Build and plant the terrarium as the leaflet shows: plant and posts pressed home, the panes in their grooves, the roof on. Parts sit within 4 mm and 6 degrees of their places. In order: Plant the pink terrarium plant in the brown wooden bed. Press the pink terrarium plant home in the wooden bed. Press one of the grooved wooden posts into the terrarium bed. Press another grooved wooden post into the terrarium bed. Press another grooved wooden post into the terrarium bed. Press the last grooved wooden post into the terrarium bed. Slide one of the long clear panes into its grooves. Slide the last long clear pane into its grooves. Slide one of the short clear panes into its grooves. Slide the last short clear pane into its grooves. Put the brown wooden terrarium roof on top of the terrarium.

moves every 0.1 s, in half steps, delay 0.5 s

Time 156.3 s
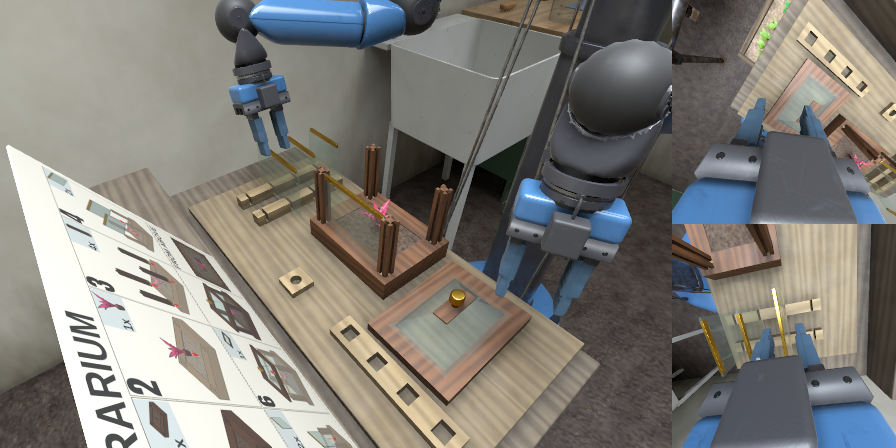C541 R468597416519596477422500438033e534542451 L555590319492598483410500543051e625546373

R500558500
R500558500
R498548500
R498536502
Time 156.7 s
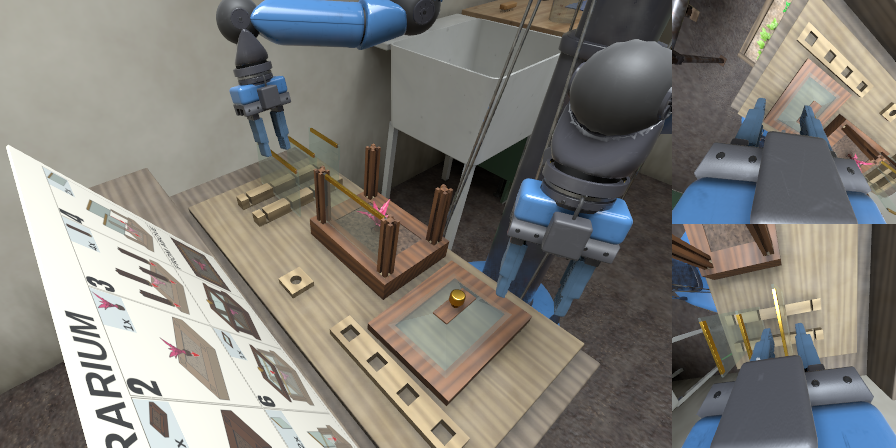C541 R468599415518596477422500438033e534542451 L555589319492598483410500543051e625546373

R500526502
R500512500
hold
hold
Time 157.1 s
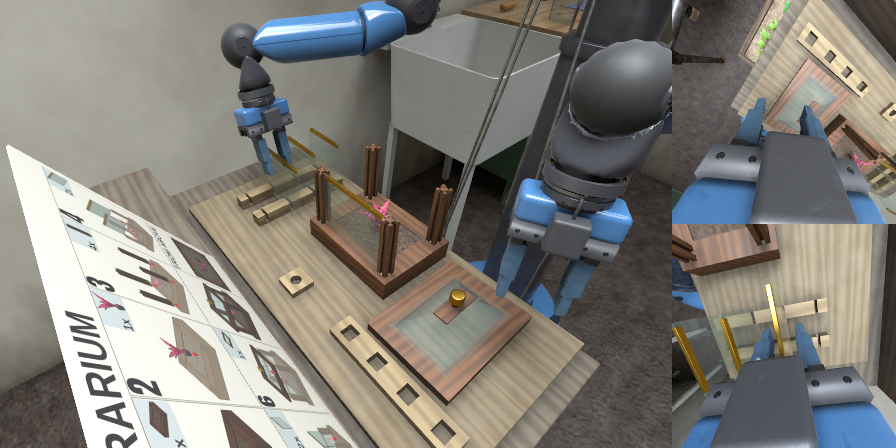C541 R468609415519596477422500437033e533541450 L555589319492598483410500543051e625546373

R502500500500500500467
hold
hold
hold
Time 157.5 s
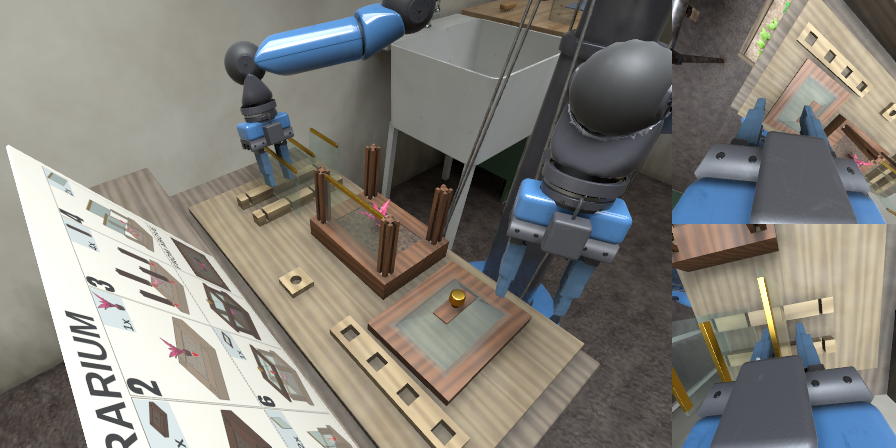C541 R468615416519596477422500438033e532541450 L555589319492598483410500543051e625546373

hold
hold
hold
hold
R500484500
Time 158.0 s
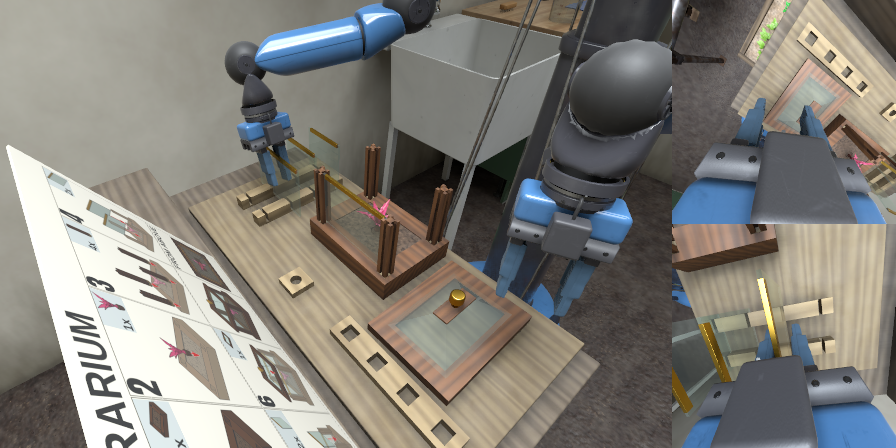C541 R468615415518596477422500438016e532541450 L555590319492598483410500543051e625546373

R500470500
R500454500500500502500
R500440500498500502500
R498422500497500507500
R498406500498500511500
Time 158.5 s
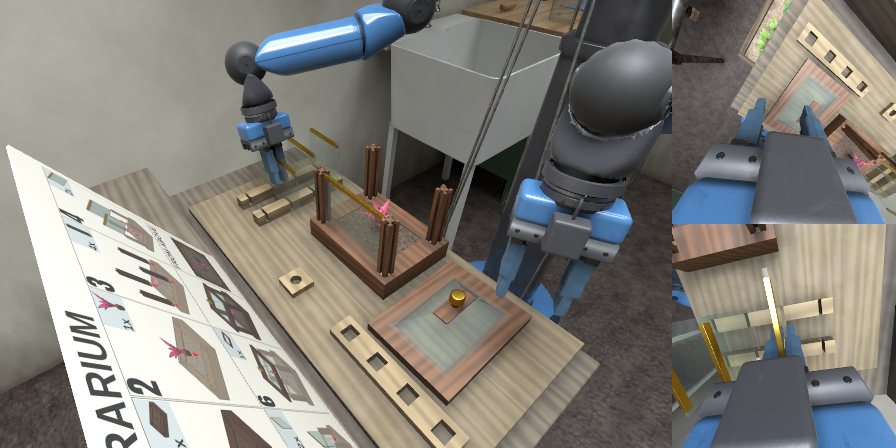C541 R468615415518596477422500438009e532541450 L555590319492598483410500543051e625546373

R498396500496500511500
R500396498496500511500
R513400492496498511500
R534412483496498509500
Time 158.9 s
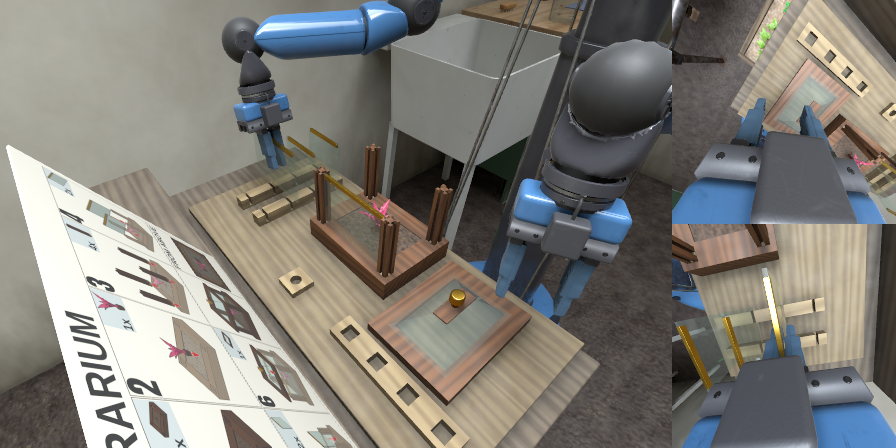C541 R468604415516596477422498438009e535542451 L555590319492598483410500543051e625546373

R562444472
R587474463498500498500
R598492459497500496500
R600498457497500494500
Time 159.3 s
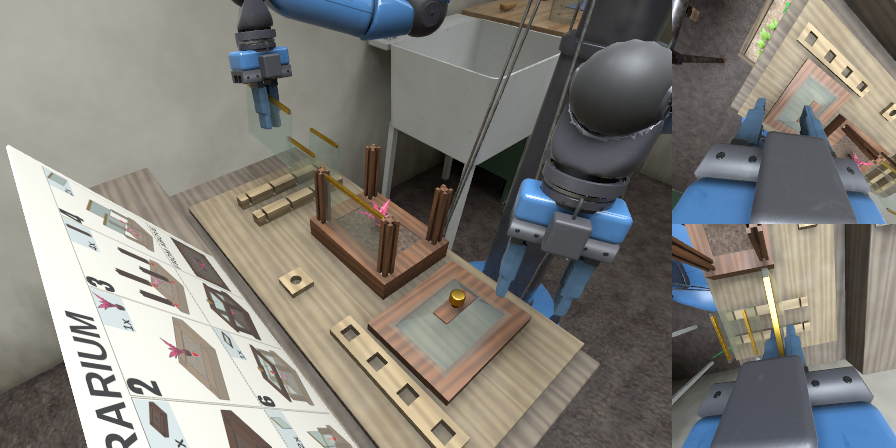C541 R468581415507596474422489438009e538543452 L555589319492598483410500543051e625546373

R602500458497500494500
R602500458499500492500
R600500459502500489500
R600502461506500489500
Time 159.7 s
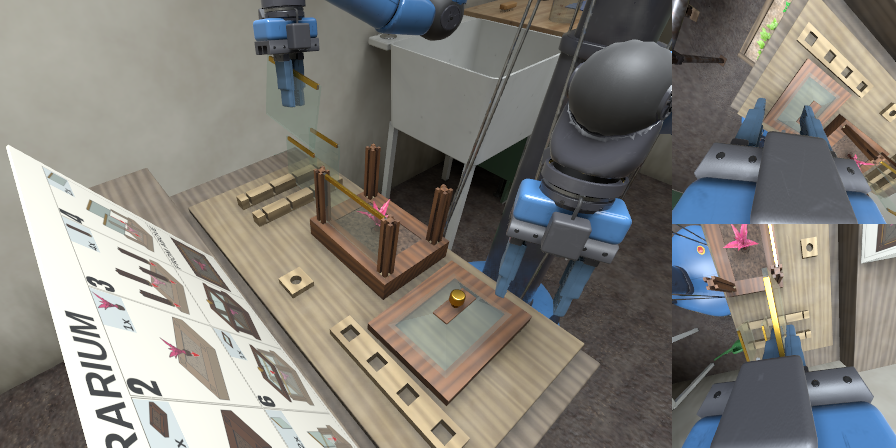C541 R482571409504596472423486438009e546545453 L555590319492598483410500543051e625546373

R598502461506500489500
R593502462504498487500
R574508472504498489500
R549514481503500493500
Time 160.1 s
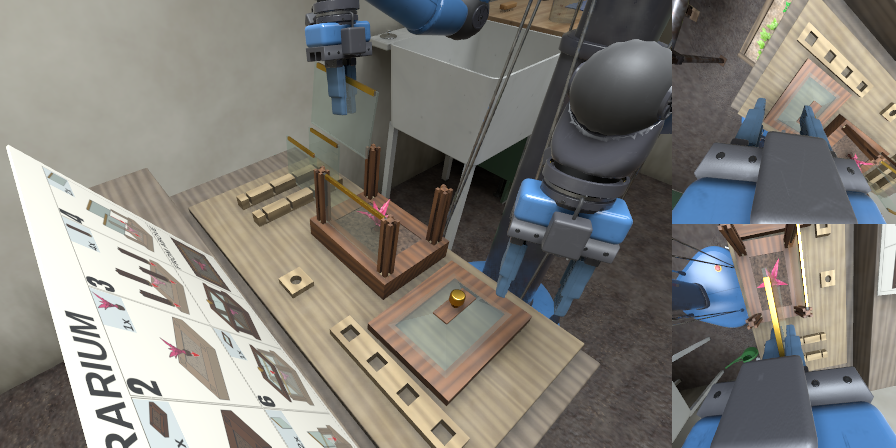C541 R505571400508596472422489438009e559546457 L555589319492598483410500543051e625546373

R526520489
R513522495
R504514499500500498500
hold
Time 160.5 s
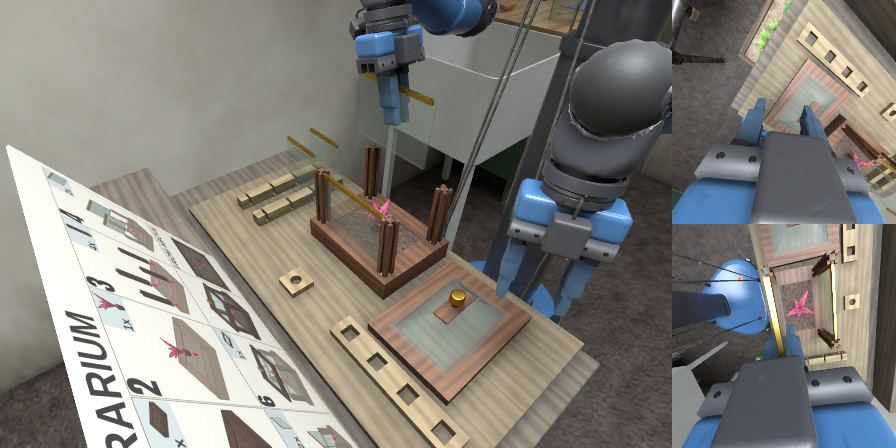C541 R525571392516596476422497437009e564546461 L555590319492598483410500543051e625546373

hold
hold
R502500500
R502504500
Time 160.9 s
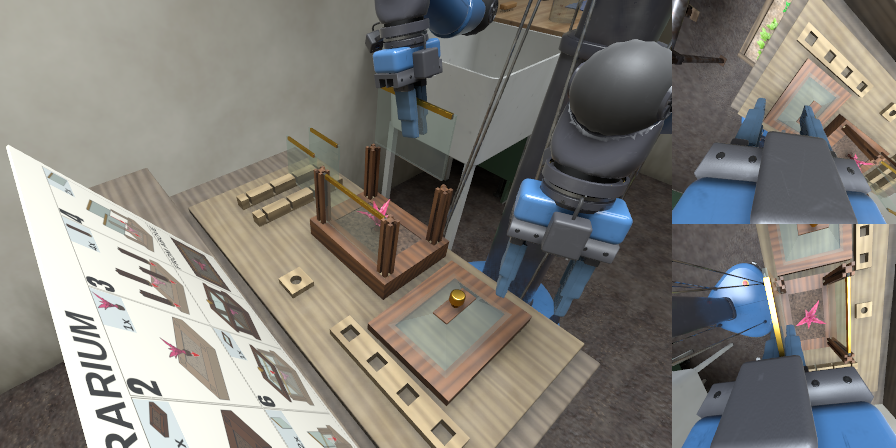C541 R530575390518596477422500438009e565546464 L555590319492598483410500543051e625546373

R500510500500502500500
R500510500
R500510500
R500510500
R500510500
R500510500
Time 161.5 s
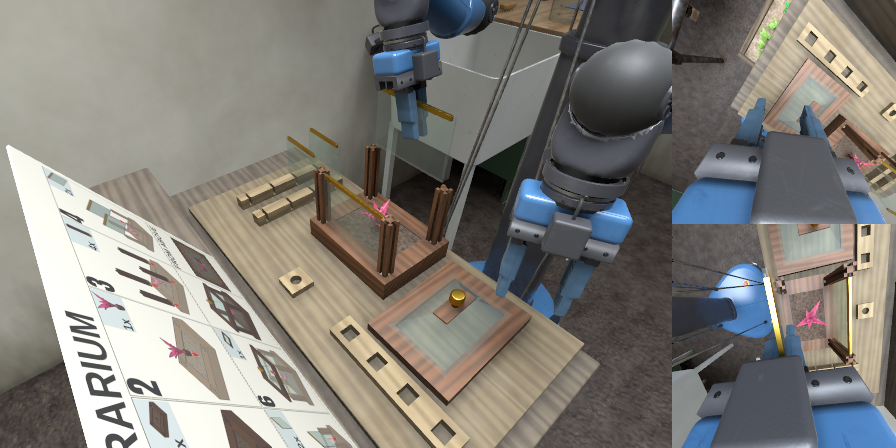C541 R530576390518596477422500438009e565546464 L555590319492598483410500543051e625546373

R500508500
hold
hold
hold
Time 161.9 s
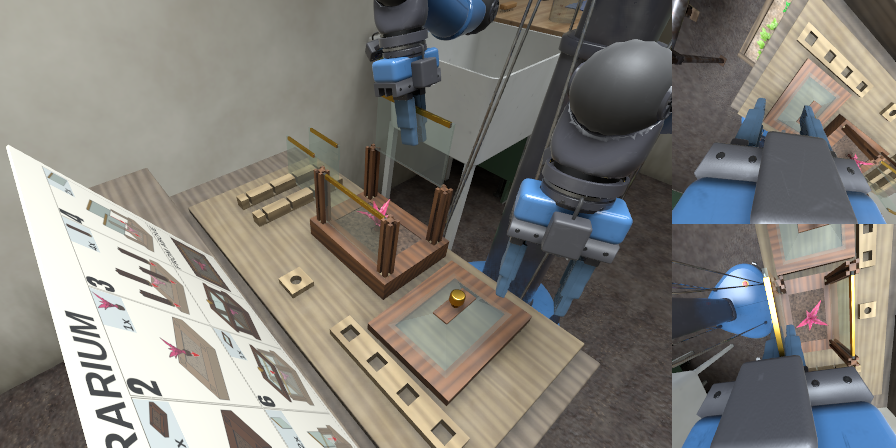C541 R530578390518596477421500438009e566546464 L555590319492598483410500543051e625546373

R500510502
R500524502
R500540500
R500552500
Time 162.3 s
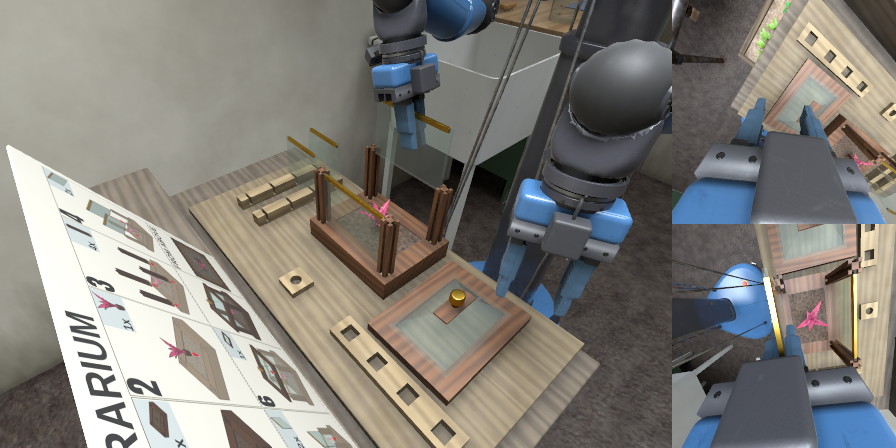C541 R530580390518596477421500438009e566546465 L555589319492598483410500543051e625546373

R500556500
R500558500
R500556500
R500554502
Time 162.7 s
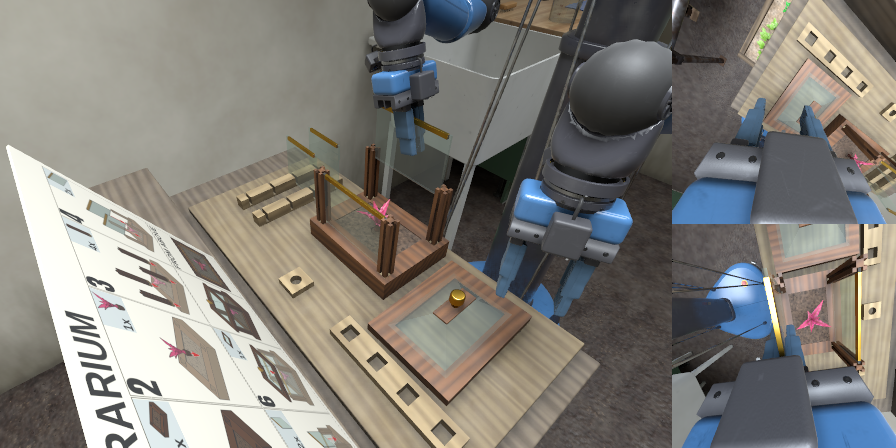C541 R530585390518596477421500438009e567546466 L555590319492598483410500543051e625546373

R500542502
R500526502
R500516500
R500510500
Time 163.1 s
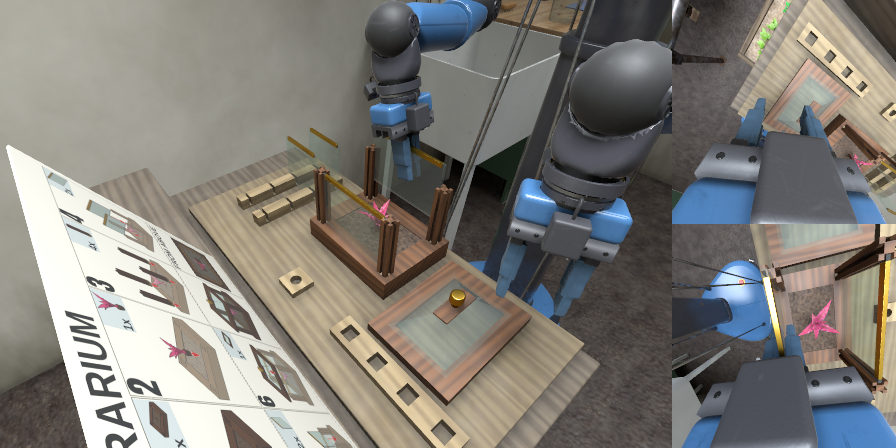C541 R530597390519596477421500438009e567545467 L555589319492598483410500543051e625546373

R502504500
hold
hold
R500500500500500500524
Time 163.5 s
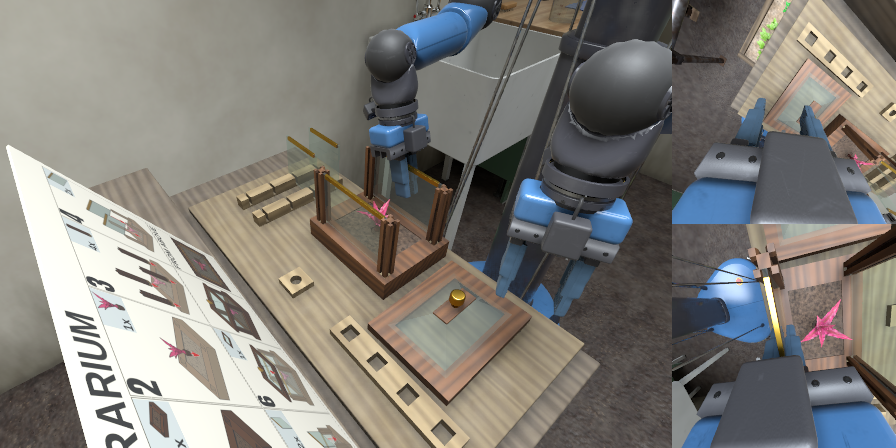C541 R530605390518596477421500438009e568545467 L555589319492598483410500543051e625546373

hold
hold
hold
hold
hold
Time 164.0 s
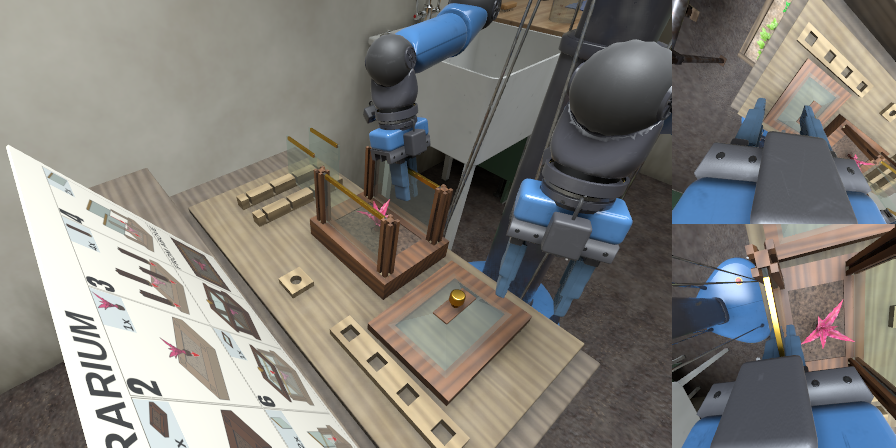C541 R530606390518596477421500438009e568545467 L555590319492598483410500543051e625546373

hold
hold
R500484500
R500466500
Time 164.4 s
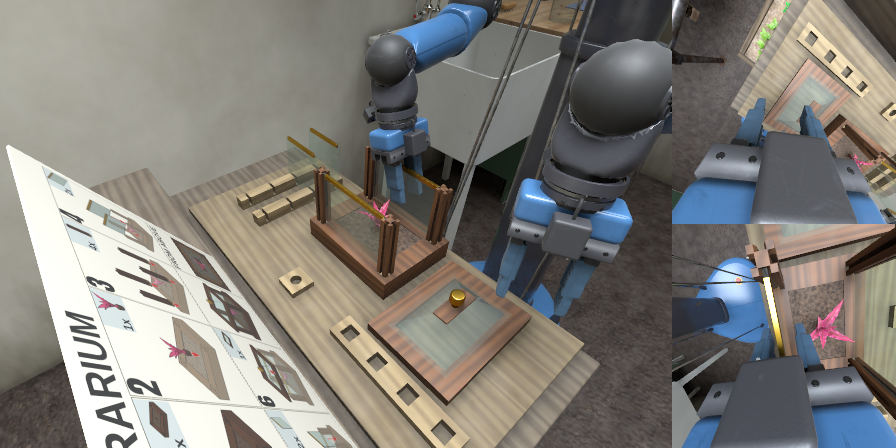C541 R530606390518596477421500438033e568545467 L555590319492598483410500543051e625546373

R500440500
R498418502
R482412514
R462422525
R439456542502500502500
R421492556
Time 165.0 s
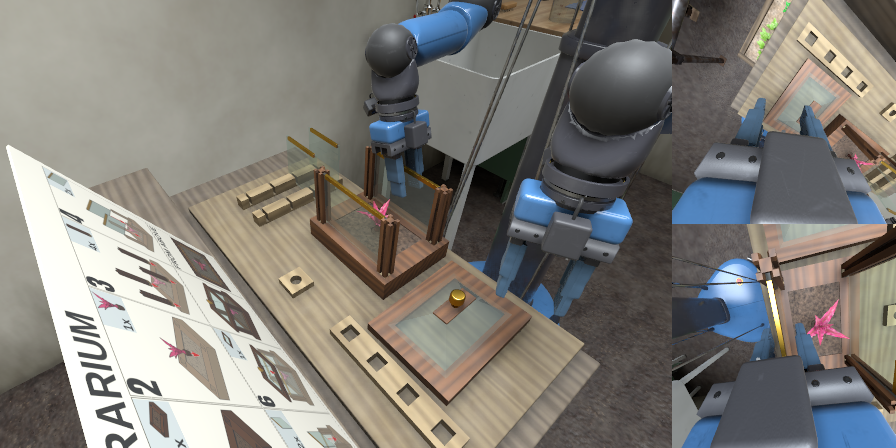C541 R530601390518596477421500438033e568545467 L555590319492598483410500543051e625546373

R412512561502500502500
R410520562
R410520562504498501500
R412520563505498503500
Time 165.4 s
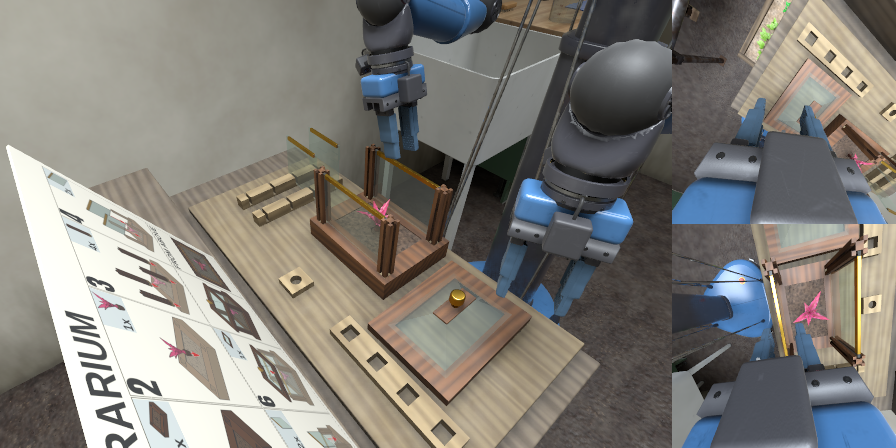C541 R525584394518596477421499438033e567546465 L555589319492598483410500543051e625546373

R412520561
R414520561503500504500
R423524555
R436530547505500503500
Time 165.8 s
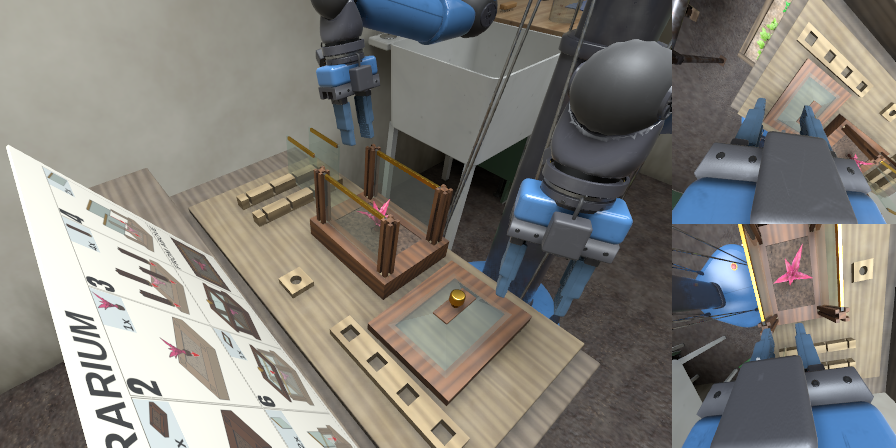C541 R504587408517596478422500438033e562546459 L555589319492598483410500543051e625546373

R459532528
R480530514
R493518505
hold
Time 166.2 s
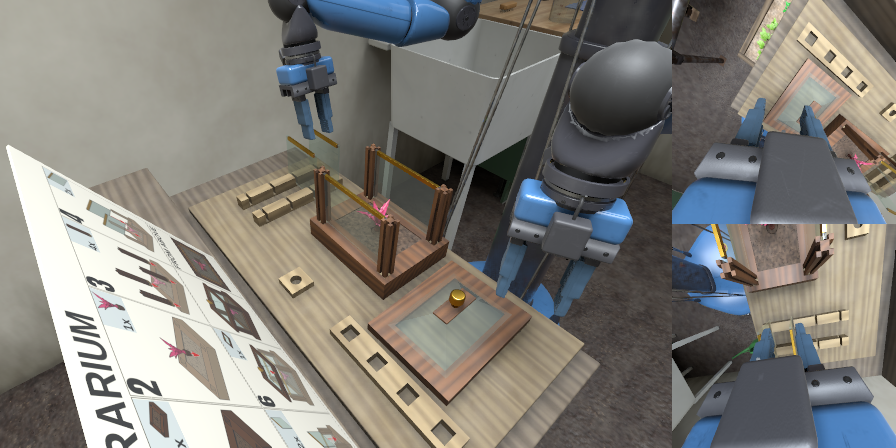C541 R486591421516597479422500438033e552546456 L555589319492598483410500543051e625546373

R500500500
hold
hold
hold
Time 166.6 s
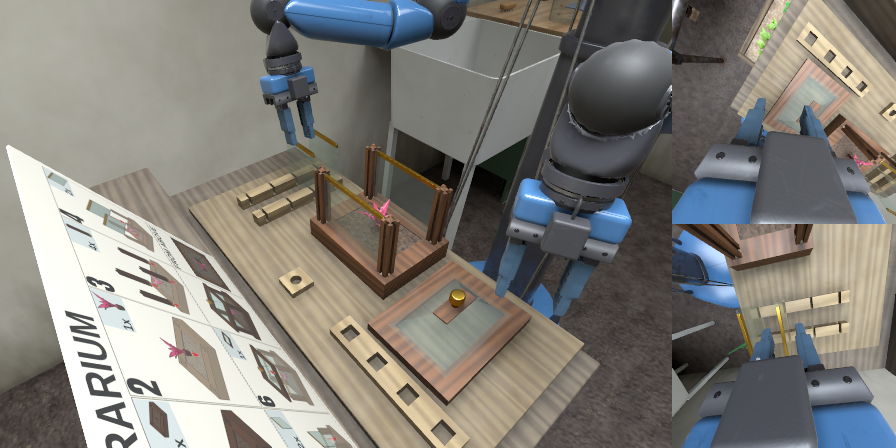C541 R480597425515597481422500438033e548545455 L555590319492598483410500543051e625546373

R500510500
R500522500
R500542502
R498558502
R498560502
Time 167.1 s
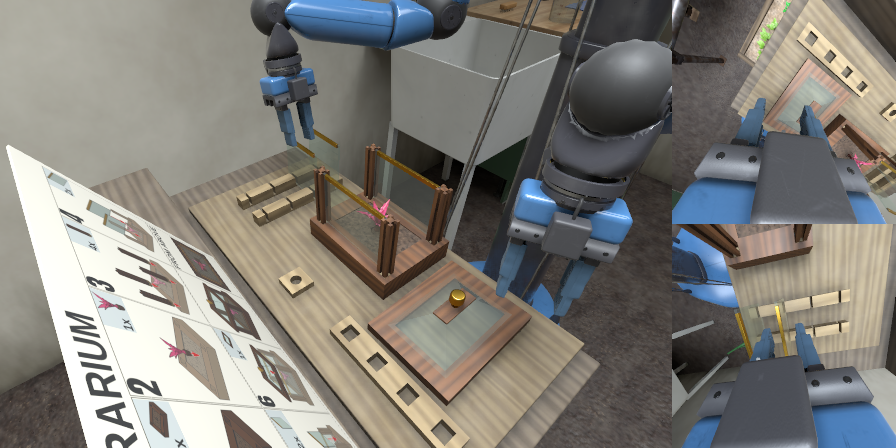C541 R480597425515597481422500438033e548545455 L555590319492598483410500543051e625546373

R498550502
R498536500
R500524500
hold
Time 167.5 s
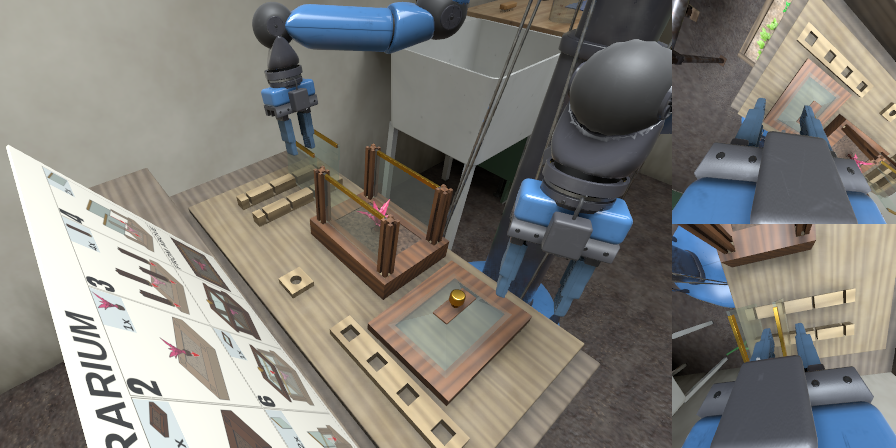C541 R480604425515597481422500438033e548545455 L555589319492598483410500543051e625546373

hold
R500500500
R500500500500500500467
R500500500
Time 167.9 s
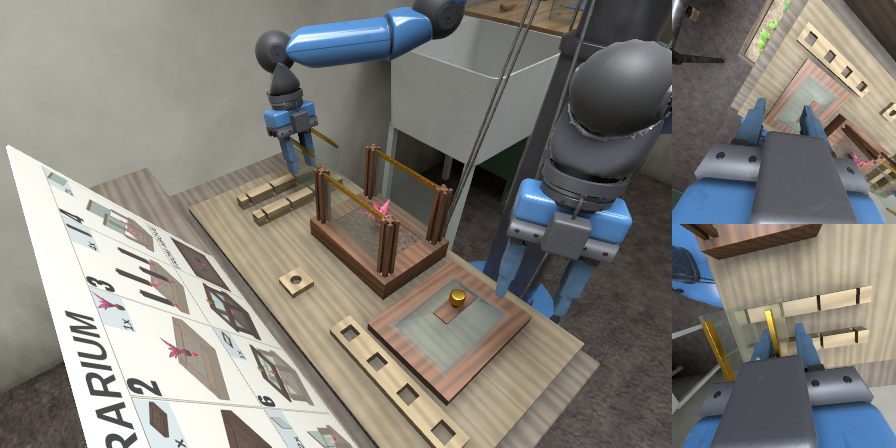C541 R479614425515597481422500438033e547545455 L555589319492598483410500543051e625546373

hold
hold
hold
hold
hold
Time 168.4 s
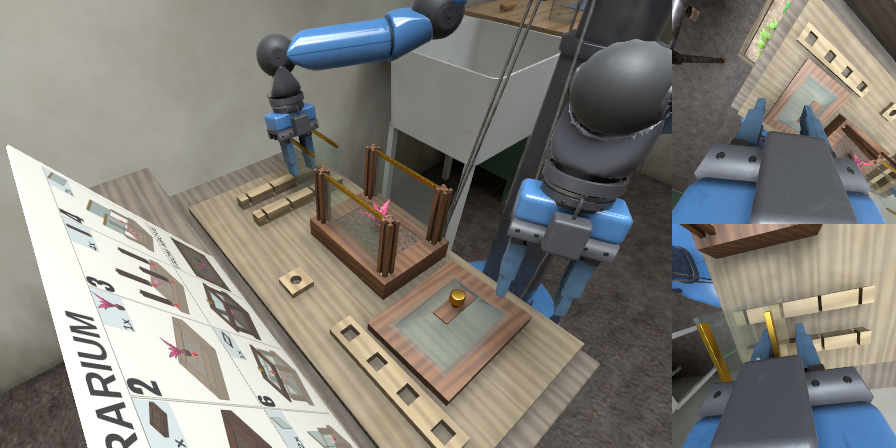C541 R479615425515597481422500438033e547545455 L555589319492598483410500543051e625546373

hold
R500486500
R500470500
R500458500500504500500
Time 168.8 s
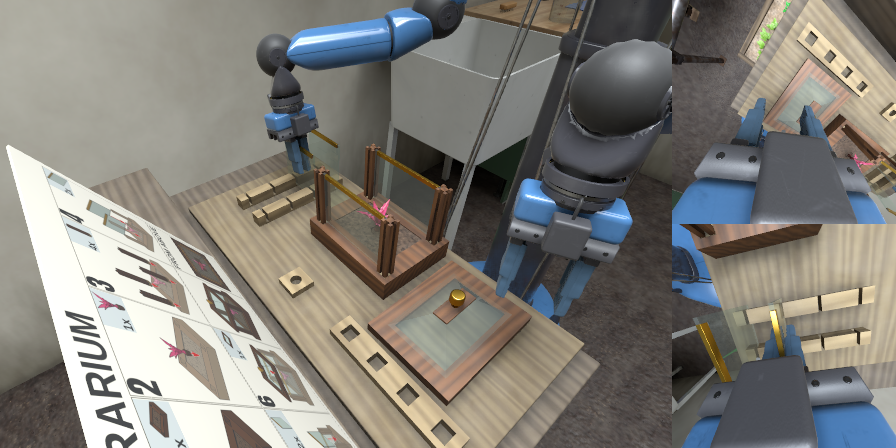C541 R479615425515597481422500438009e547545455 L555590319492598483410500543051e625546373

R500448500498508500500
R498438500498520500500
R498432498498530500500
R500428498498534500500
R498426498498536500500
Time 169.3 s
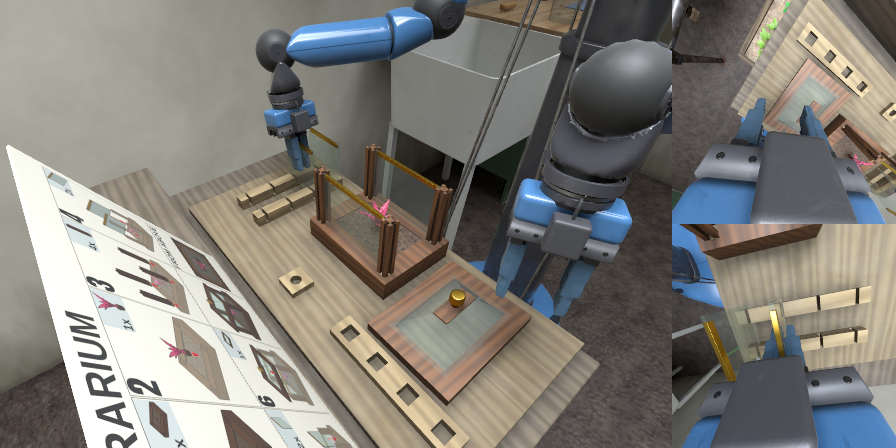C541 R479612425515597481422500438009e548545455 L555590319492598483410500543051e625546373

R498426498498536502500
R498428498500536502500
R501432496500536500500
R506438489498536500500
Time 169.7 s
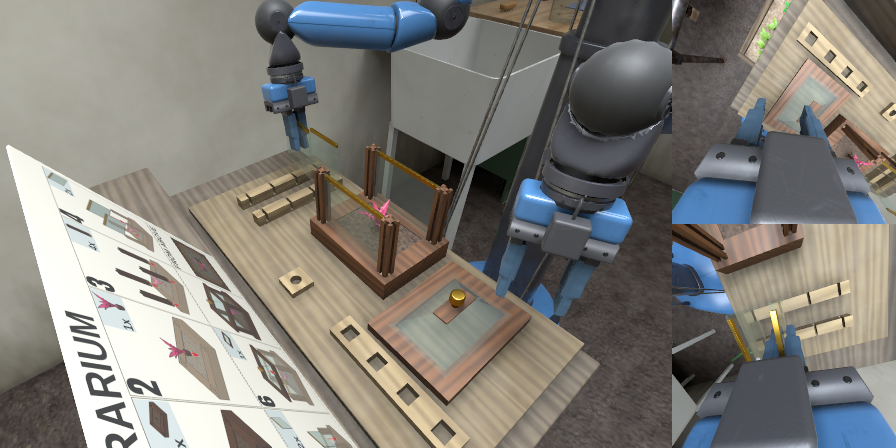C541 R479599425511597478414498449009e550545456 L555590319492598483410500543051e625546373

R518450474498536500500
R533462459500536498500
R550478440500534498500
R561492425500534498500
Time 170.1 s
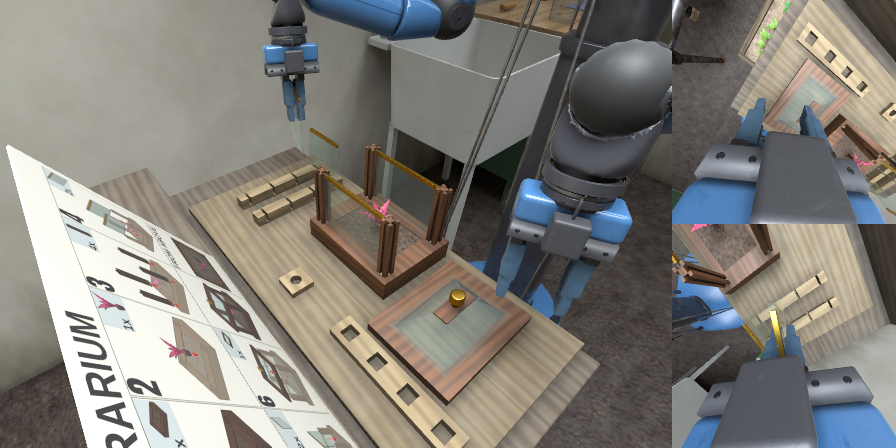C541 R479583425503597475403497475009e552546456 L555590319492598483410500543051e625546373

R566498420497536496500
R568500420497536496500
R566500420497534496500
R566500420497534496500
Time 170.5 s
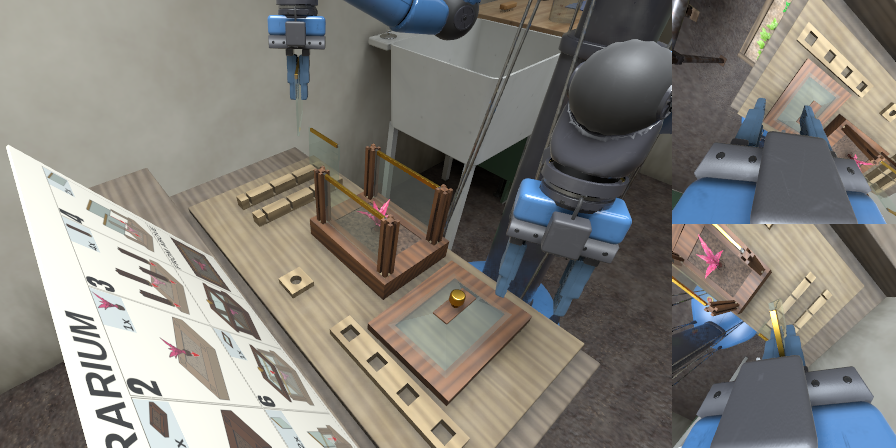C541 R482572420496597475400497503009e555546456 L555589319492598483410500543051e625546373

R566500420500536498500
R566500420500536498500
R566500418498536498500
R566500420498534498500
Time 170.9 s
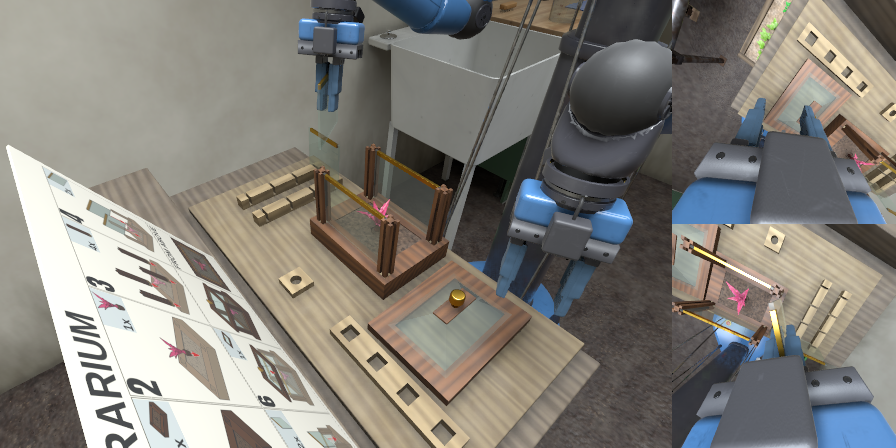C541 R497571403491597477404498529009e562546459 L555590319492598483410500543051e625546373

R565502423498534500500
R558504430500532500500
R543506447500524498500
R527512469500514498500
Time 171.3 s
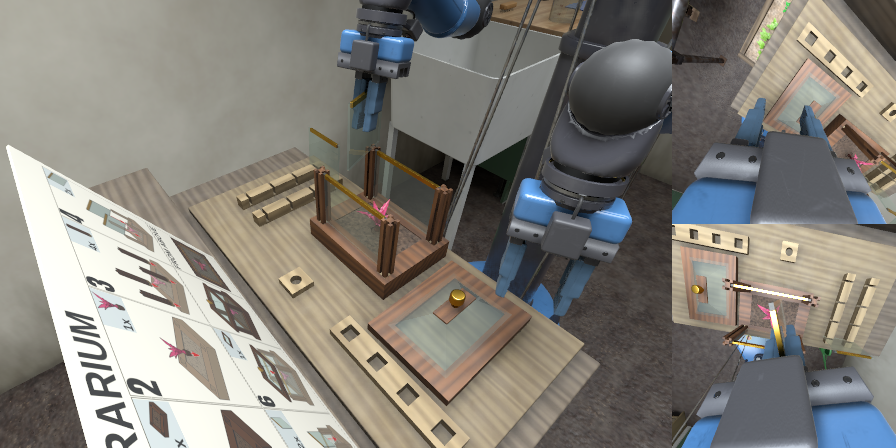C541 R513571383485597480418499557009e560546456 L555589319492598483410500543051e625546373

R513518485
R507520493
R502512500
hold
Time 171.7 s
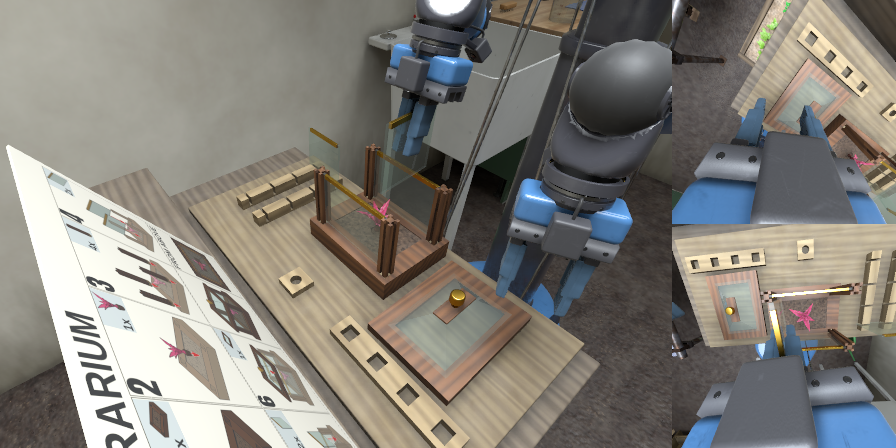C541 R525571369481597483433499574009e558546449 L555589319492598483410500543051e625546373

R500500500
hold
hold
hold
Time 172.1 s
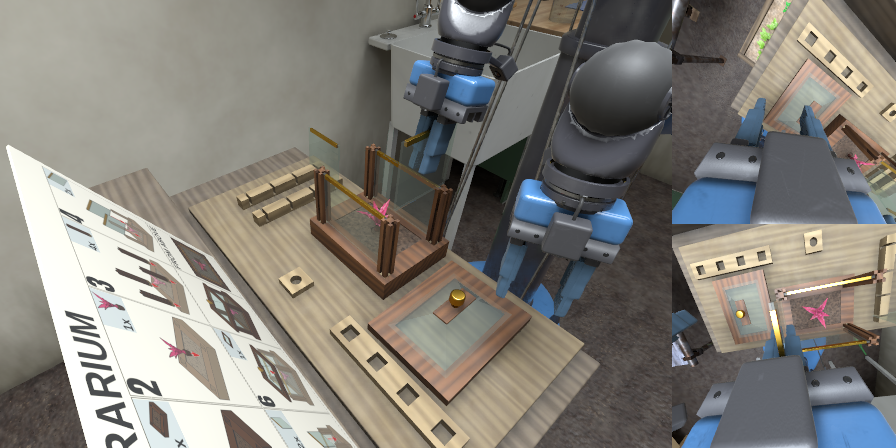C541 R529575364480597485437500578009e558545446 L555590319492598483410500543051e625546373

R500500500500502500500
R498504500
R498508500
R500510502
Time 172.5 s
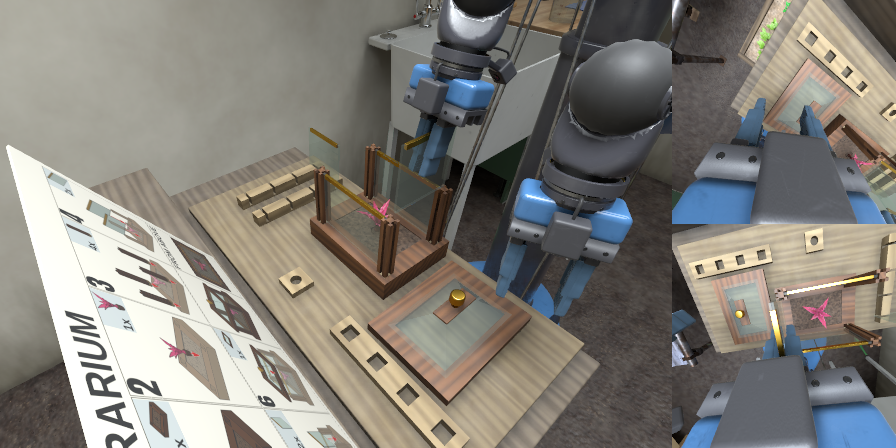C541 R529576364480597485437500578009e558545447 L555590319492598483410500543051e625546373

R500510502
R500510500498500500500
R500510500
R500510500
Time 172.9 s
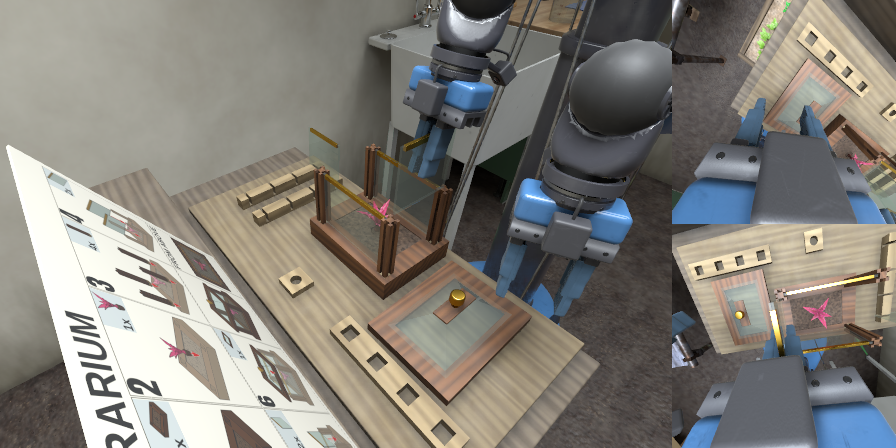C541 R529577364480597485438500578009e558545447 L555589319492598483410500543051e625546373

R500498500
hold
hold
hold
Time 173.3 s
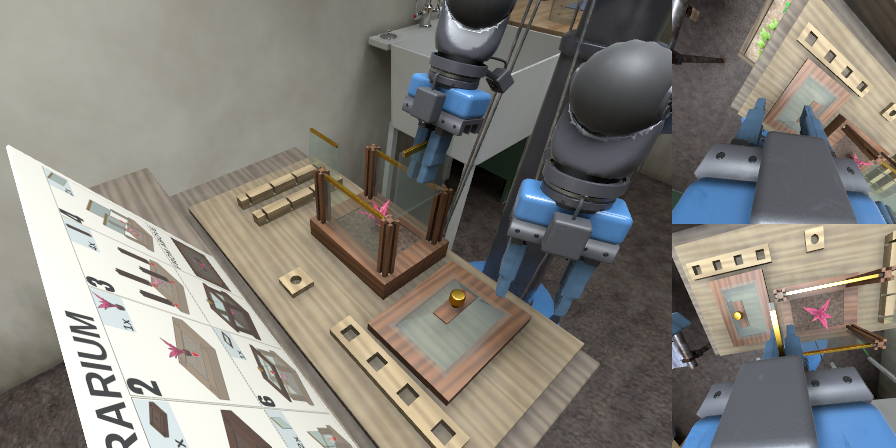C541 R529579364480597484438500578009e559545448 L555589319492598483410500543051e625546373

hold
hold
R500494500
R498488502
